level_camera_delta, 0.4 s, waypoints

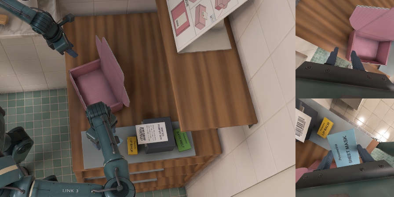R -15 1298 414, 13 99 -9, -62 1 -79, 74. L -160 1259 759, 42 90 7, 43 -14 -89, 40. Base. Camera 2156, 10 91 41, 99 -11 0

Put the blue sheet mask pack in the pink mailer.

R523472539500442499490 L500500500 B500500500
